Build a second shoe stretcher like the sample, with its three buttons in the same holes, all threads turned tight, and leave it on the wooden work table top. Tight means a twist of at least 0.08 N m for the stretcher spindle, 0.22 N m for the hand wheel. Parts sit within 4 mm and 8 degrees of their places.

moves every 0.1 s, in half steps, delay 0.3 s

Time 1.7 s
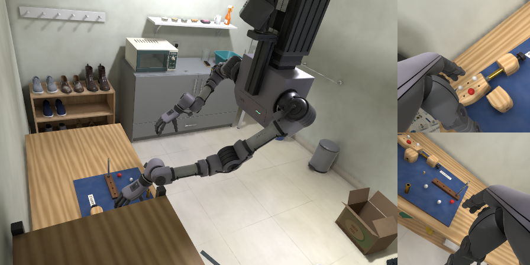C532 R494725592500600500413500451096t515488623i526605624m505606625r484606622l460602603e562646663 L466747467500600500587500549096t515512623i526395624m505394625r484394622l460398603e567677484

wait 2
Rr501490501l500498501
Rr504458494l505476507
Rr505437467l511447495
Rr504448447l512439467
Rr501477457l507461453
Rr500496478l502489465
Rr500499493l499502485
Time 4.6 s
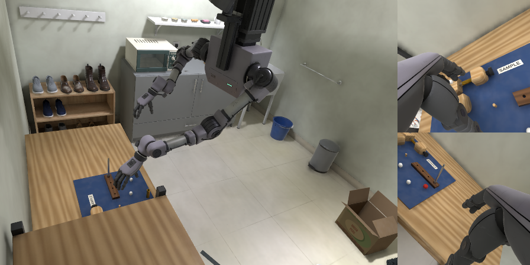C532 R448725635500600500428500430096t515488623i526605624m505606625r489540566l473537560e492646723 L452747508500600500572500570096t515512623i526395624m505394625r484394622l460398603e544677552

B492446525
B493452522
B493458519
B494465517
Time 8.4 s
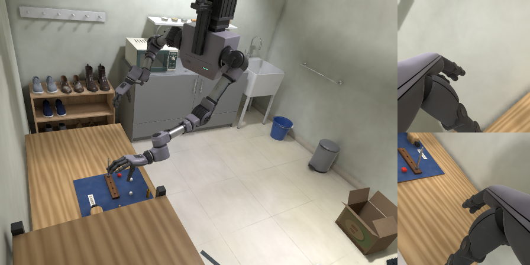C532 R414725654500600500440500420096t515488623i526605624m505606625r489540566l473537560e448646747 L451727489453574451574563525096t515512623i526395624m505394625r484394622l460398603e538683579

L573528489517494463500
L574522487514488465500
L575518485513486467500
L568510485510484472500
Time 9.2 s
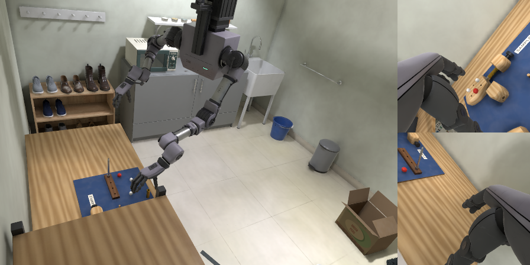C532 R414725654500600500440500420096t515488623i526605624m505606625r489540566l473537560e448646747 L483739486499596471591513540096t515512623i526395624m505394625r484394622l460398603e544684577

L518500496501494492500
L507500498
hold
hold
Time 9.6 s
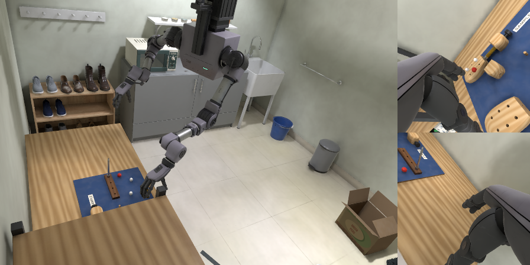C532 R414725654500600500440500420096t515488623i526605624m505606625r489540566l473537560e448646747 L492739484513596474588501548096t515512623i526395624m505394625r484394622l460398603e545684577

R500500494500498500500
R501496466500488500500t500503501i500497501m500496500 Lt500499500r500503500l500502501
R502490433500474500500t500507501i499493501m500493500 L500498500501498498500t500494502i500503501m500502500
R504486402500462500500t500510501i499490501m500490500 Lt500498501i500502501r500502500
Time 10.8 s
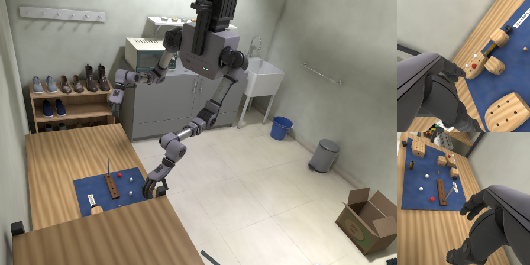C532 R416719610501600500497500400059t515509625i524583626m505584625r489540566l473537560e462693691 L493739484515596475587500550096t515510624i526398626m505397625r484396622l461400604e544684577

R505480375499452502500t500509500i499494500m500495500
R505482375499452502500t500503500i500495500m500496500
R505482373500450500500t500503500m500498500
R503484391500458500500t500503499i500496499m500497499r500500499l500500499
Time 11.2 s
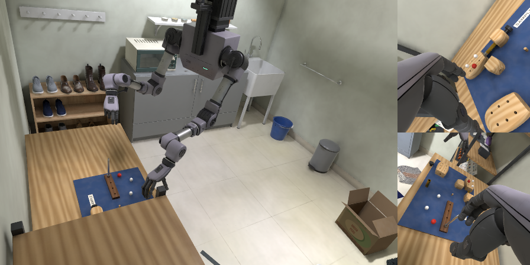C532 R418715581501600500535500406034t515521625i523570626m505570625r489540566l473537560e460689653 L493739484515596474587500550096t515510624i526397625m505397625r484396622l461400604e544684577

R503486410499466502500t500502500i500500499m500499500r500500499
R501494448499480502500r500499500
R500498481r500500501
Rl500500501
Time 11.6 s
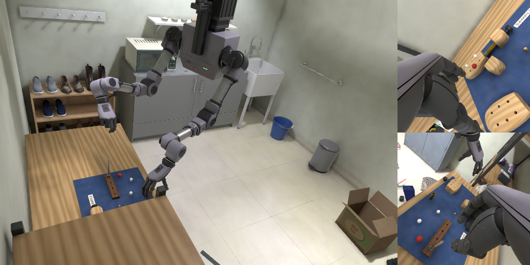C532 R419712555501600501565500424025t515526624i522566625m505567625r489540566l473537559e454673627 L492739484515595474587500550096t515510624i526397625m505397625r484396622l461400604e544684577

R499502502498500499500
hold
R499500502
hold
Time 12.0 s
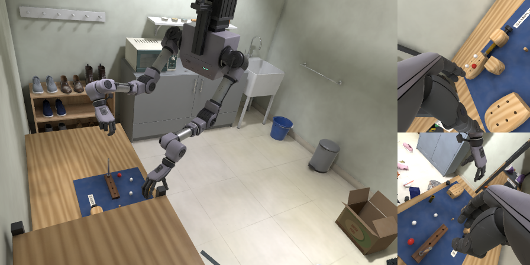C532 R419711551500600500570500428026t515526625i522568625m505567625r489540567l473537559e453671624 L493739484515596475587499550096t515510624i526397625m505397625r484396622l461400604e545684577

R500506500e500506500 L500506500e501506498
R500518500e500518500 L500518500e501518498
R500532500e500532500 L500532500e500532500
R500544500e500540500 L500544500e501540498
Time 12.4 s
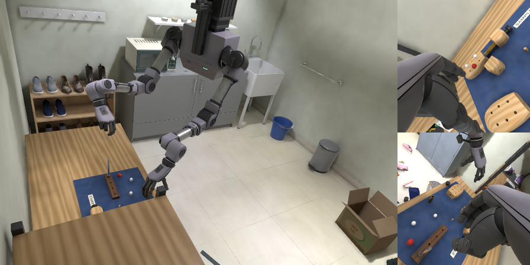C532 R419711551500600500570500428026t515526625i522568625m505567625r489540567l473537560e453672625 L493739484515596475587500550096t515510624i526397625m505397625r484396622l461400604e544685577

R500554500e500542500 L500552500e501542498
R499546502e500540500 L500546500e501540498
R499540502e500540500 L500540500e500540500
R500538500e500540500 L500538500e500540500
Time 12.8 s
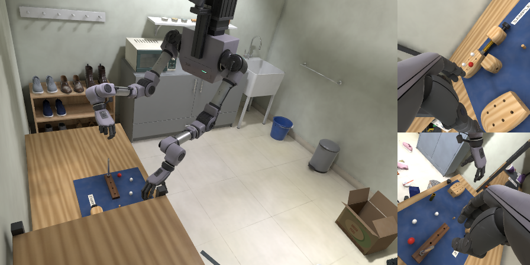C532 R419719551500600500570500428026t515526625i522568625m505567625r489540567l473537560e453679625 L493747484515596475587499550096t515510624i526397625m505397625r484396622l461400604e544692576

R500538500e501540498 L500538500e500540500
R500540500e501540498 L500540500e500540500
R500540500e501540498 L500540500e500540500
R500540500e501540498 L500540500e500540500
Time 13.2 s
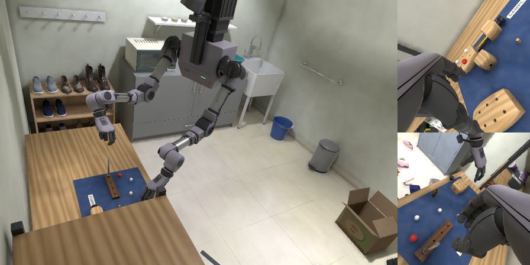C532 R419729551500600500570500428026t515526625i522568625m505567625r489540567l473537560e453688625 L493757484515596475587500550096t515510624i526397625m505397625r484396622l461400604e544701576

R500538500e501540498 L500538500e500540500
R500534500e501540498 L500532500e500540500
R500522500e501534498 L500522500e502536501
Le500520500
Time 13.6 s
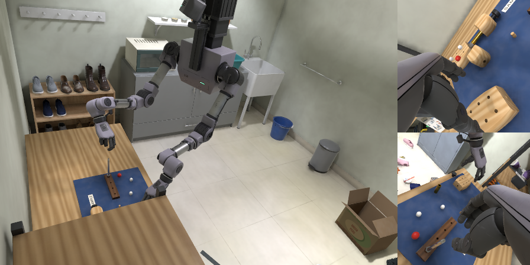C532 R419738551500600500570500428026t515526625i522568625m505567625r489540567l473537560e453697625 L493766484515596475587499550096t515510624i526397625m505397625r484396622l461400604e544710576

hold
L498500499
hold
hold
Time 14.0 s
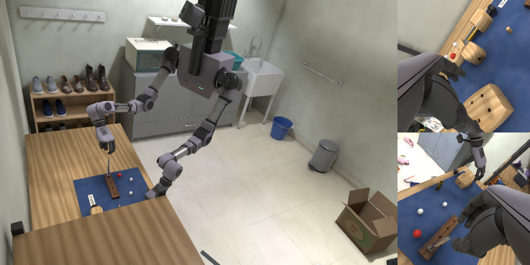C532 R419741551500600500570500428026t515526625i522568625m505567625r489540567l473537560e453702625 L493769484515596475587500550096t515510624i526397625m505397625r484396622l461400604e545715577

E503500
E521500
E552499
E584498
E604498
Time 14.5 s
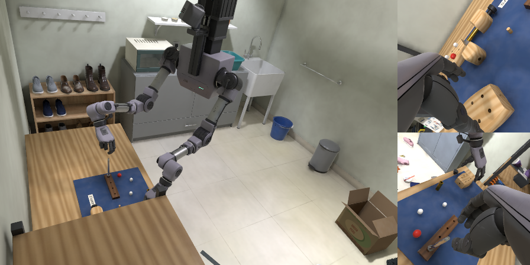C532 R419741551500600500570500428026t515526625i522568625m505567625r489540567l473537560e453702625 L492769484515596475587500550096t515510624i526397625m505397625r484396622l461400604e544715577

E604498
E585498
E553499
hold
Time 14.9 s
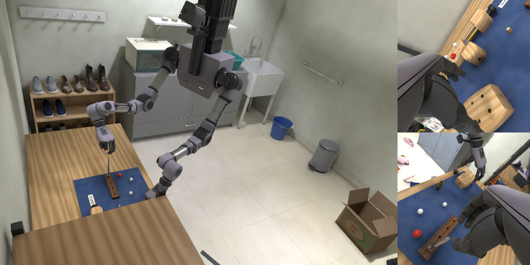C532 R419741551500600500570500428026t515526625i522568625m505567625r489540567l473537560e453702625 L492769484515596475587499550096t515510624i526397625m505397625r484396622l461400604e544715577

hold
hold
hold
hold
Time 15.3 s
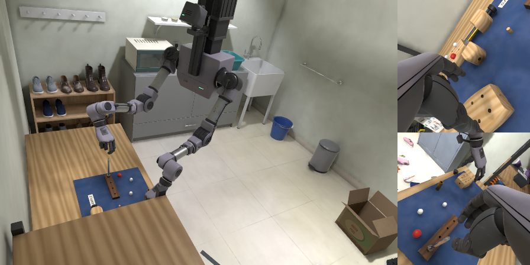C532 R419741551500600500570500428026t515526625i522568625m505567625r489540567l473537560e453702625 L492769484515596475587499550096t515510624i526397625m505397625r484396622l461400604e544715577

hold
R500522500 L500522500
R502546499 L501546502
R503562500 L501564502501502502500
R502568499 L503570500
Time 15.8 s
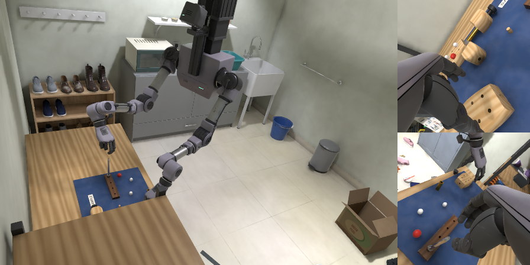C532 R419743551500600500570500429026t515526625i522568625m505567625r489540567l473537560e453702625 L492771484515596475587499550096t515510624i526397625m505397625r484396622l461400604e544715576

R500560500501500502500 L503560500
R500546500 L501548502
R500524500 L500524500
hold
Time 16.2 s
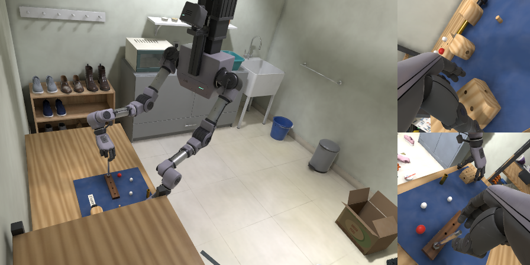C532 R419757551500600501570500429026t515526625i522568625m505567625r489540567l473537560e453702625 L493785484514596475587500549096t515510624i526397625m505397625r484396622l461400604e543713573

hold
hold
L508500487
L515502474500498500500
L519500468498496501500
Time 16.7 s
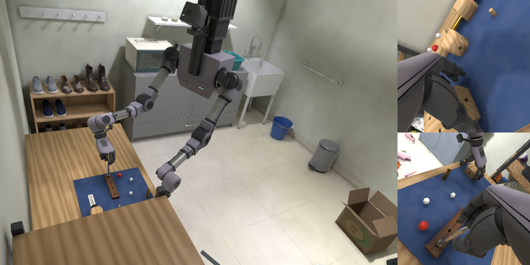C532 R419760551500600500570500428026t515526625i522568625m505567625r489540567l473537560e453702625 L493788484514596475587500549096t515510624i526397625m505397625r484396622l461400604e542712572

L517500472
L508500487
hold
L500500500
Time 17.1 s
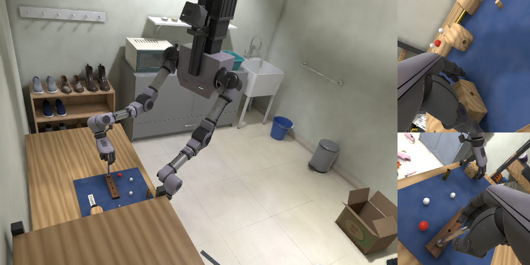C532 R419760551500600500570500428026t515526625i522568625m505567625r489540567l473537560e453702625 L496788479514596475586501550096t515510624i526397625m505397625r484396622l461400604e542708567

hold
hold
hold
Lt500495500i500503500m500504500r500503500
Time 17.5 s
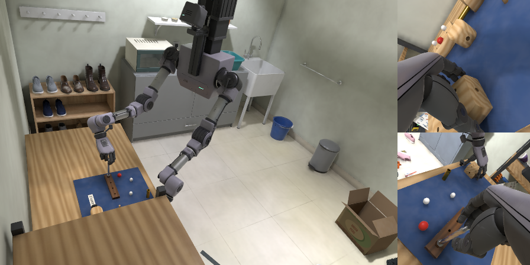C532 R419760551500600500570500428026t515526625i522568625m505567625r489540567l473537560e453702625 L497788477514596475586501550096t515510624i526397625m505397625r484396622l461400604e542708566

Lt500494500i500505500m500505500r500505500l500501501
Lt500494500i500505500m500505500
Lt500495500i500505500m500505500r500505500l500502501
Lt500493500i500505500m500505500r500505500l501503502
Lt500494500i500505500m500505500r500505500l501504502
Lt500494500i500505500m500505500r500505500l501504502
